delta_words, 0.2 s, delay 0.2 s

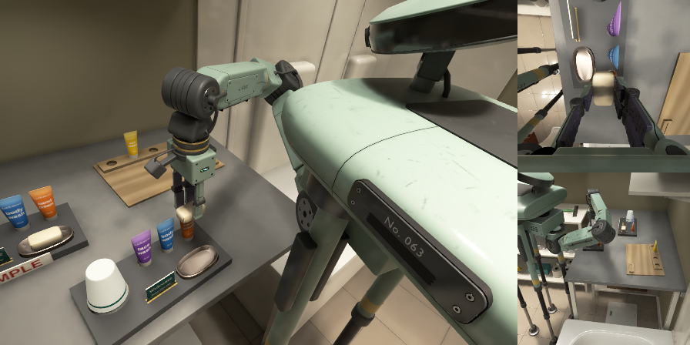R -84 420 437, -1 100 1, -70 -1 71, 34. Base. Camera 1408, 8 58 81, 99 -14 0

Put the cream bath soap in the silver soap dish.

R right 23 down 64 near 47 tipnear 1 ccw 1 close 6
